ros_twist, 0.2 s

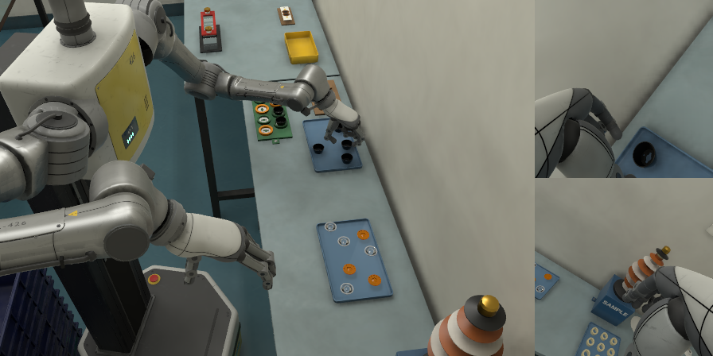R 419 -377 1241, 5 1 -100, 98 18 5, 104, tips 9 -10 133, 25 112 135, 7 113 135, -11 113 131. L 586 379 864, 3 -1 -100, -99 13 -3, 29, tips 15 -19 122, 16 -82 124, 7 -47 80, -11 -43 71. Base. Camera 577 -823 1920, -13 69 -71, 99 16 -3

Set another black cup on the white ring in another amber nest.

right_twist: {linear: {x: 0.001, y: -0.002, z: -0.001}, angular: {x: 0.00, y: 0.00, z: 0.00}}
right_gripper: {position: 0.104}
right_thumb: {thumb_x: 0.000, thumb_y: 0.000, thumb_z: 0.000}
right_index: {index_x: 0.000, index_y: 0.000, index_z: 0.000}
right_middle: {middle_x: 0.000, middle_y: 0.000, middle_z: 0.000}
right_ring: {ring_x: 0.000, ring_y: 0.000, ring_z: 0.000}
left_twist: {linear: {x: 0.047, y: -0.047, z: -0.066}, angular: {x: 0.01, y: -0.03, z: -0.04}}
left_gripper: {position: 0.029}
left_thumb: {thumb_x: 0.000, thumb_y: 0.000, thumb_z: 0.000}
left_index: {index_x: 0.000, index_y: 0.000, index_z: 0.000}
left_middle: {middle_x: 0.000, middle_y: 0.000, middle_z: 0.000}
left_ring: {ring_x: 0.000, ring_y: 0.000, ring_z: 0.000}
cmd_vel: {linear: {x: 0.000, y: 0.000}, angular: {z: 0.00}}
